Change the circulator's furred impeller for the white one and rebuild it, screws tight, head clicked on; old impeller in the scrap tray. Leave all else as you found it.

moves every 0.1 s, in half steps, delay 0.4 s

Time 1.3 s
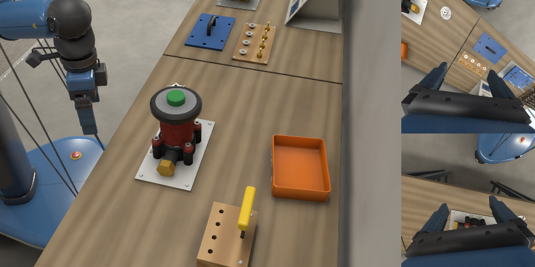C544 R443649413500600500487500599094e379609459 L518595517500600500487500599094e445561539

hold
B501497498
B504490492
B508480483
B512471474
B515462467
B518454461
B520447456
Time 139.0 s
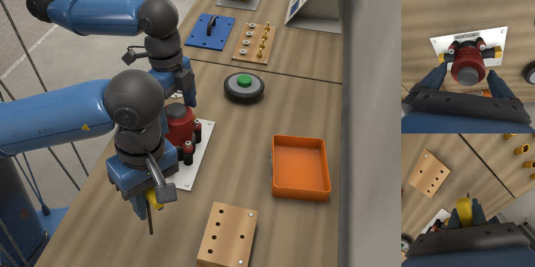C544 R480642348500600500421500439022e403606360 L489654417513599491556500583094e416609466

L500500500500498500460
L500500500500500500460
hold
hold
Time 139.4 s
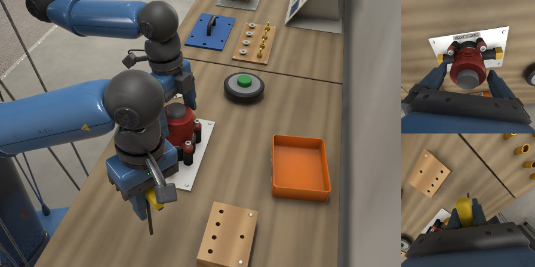C544 R480642348500600500421500439022e403606360 L489655417513599491556500583094e415609466

L498498499500500500460
L500498500500500500490
L500498500500500500490
L500498500500500500490
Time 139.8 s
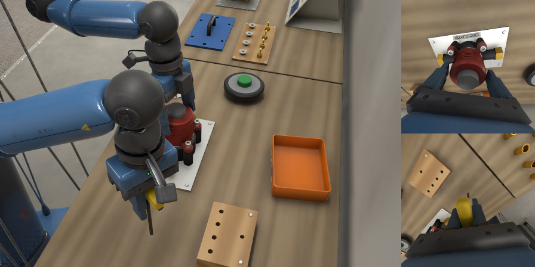C544 R480642348500600500421500439022e403606360 L489655417513599491555500583078e416609466

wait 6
L500492500
L500486500
L500482500
L498482499
hold
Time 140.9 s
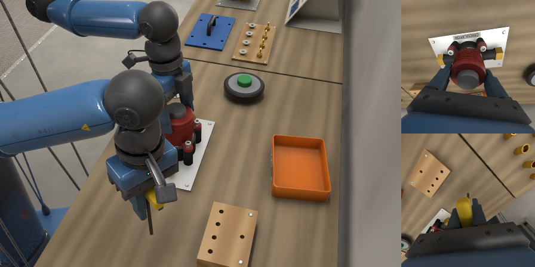C544 R480642348500600500421500439022e403606360 L489655417513599491555500583074e416609466

L497486501
hold
hold
hold
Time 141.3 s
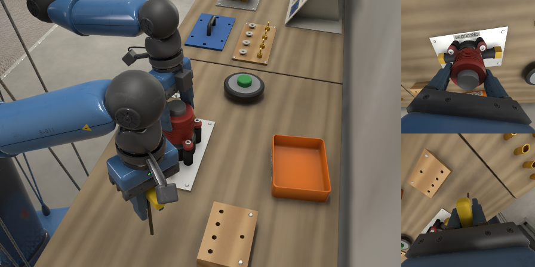C544 R480642348500600500421500439022e403606360 L489653417513599491555500583074e416609466

L500482500
L500466500
L498442499
L498426499
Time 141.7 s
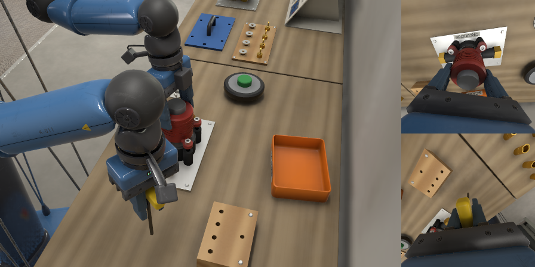C544 R480642348500600500421500439022e403606360 L489652417513599491555500583074e416609466

L506426497
L520442493
L546466480
L572488468
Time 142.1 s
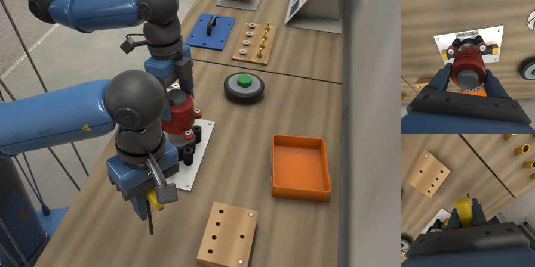C544 R480642348500600500421500439022e403606360 L489646417513599491555500583074e417609465

L587506460
L592522461
L585538464
L574554469
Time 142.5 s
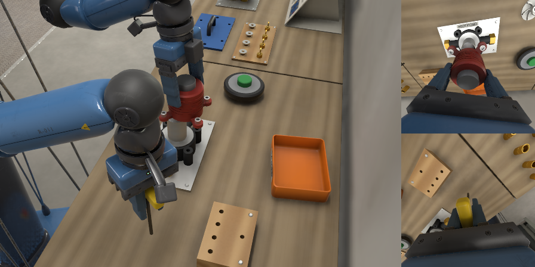C544 R480642348500600500421500439022e403606360 L496635414513599491555500583074e425609460

L555572476
L538582483
L519578490
L506564497
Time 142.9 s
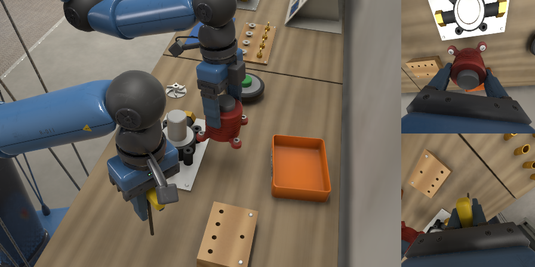C544 R480642348500600500421500439022e403606360 L516643405512599491555500583074e440605451

L500544500
L497524501
L497512501
L496506502
